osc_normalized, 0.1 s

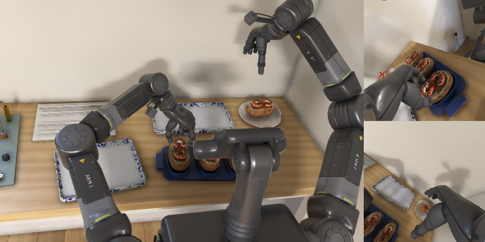R 560 -202 1226, 0 0 -100, 100 0 0, 96, tips 15 -12 123, 21 106 124, 4 106 125, -13 107 122, -28 104 102. L 525 1 941, 1 0 -100, 36 93 0, 30, tips 15 -16 125, 15 -77 125, 7 -44 73, -10 -40 63, -22 -40 57. Base. Camera -295 252 1732, 74 -22 -63, -20 -97 11

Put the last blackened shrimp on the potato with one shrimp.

[0.000, 0.000, 0.000, 0.000, 0.000, 0.000, -1.00, 0.000, 0.000, 0.000, 0.000, 0.000, 0.000, 0.000, 0.000, 0.000, 0.000, 0.000, 0.000, 0.000, 0.000, 0.000, 0.004, 0.015, 0.077, 0.002, 0.002, 0.042, 0.21, 0.000, 0.031, 0.000, 0.000, -0.038, 0.000, 0.000, 0.000, 0.000, 0.000, 0.004, 0.007, -0.001, -0.001, 0.006, 0.000, 0.000, 0.000]
